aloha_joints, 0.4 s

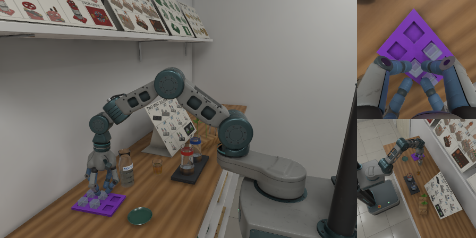R joints 18 -31 46 81 -7 48 14, 687 90 50, 7 10 -99, 99 8 8, 31, tips 0 -25 157, 25 0 158, 0 25 157, -25 0 157. Torso joints 582. Base. Camera 148 696 564, 32 -90 -31, -94 -33 -2
[0.308, -0.538, 0.799, 1.407, -0.117, 0.841, 0.242, 0.19, 0.000, -0.025, 0.157, 0.025, 0.000, 0.158, 0.000, 0.025, 0.157, -0.025, 0.000, 0.157, 0.582, 0.000, 0.000, 0.000]

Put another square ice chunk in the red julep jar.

[0.305, -0.538, 0.839, 1.412, -0.110, 0.792, 0.236, 0.19, 0.000, -0.024, 0.157, 0.025, 0.000, 0.158, 0.000, 0.024, 0.157, -0.025, 0.000, 0.157, 0.582, 0.000, 0.000, 0.000]
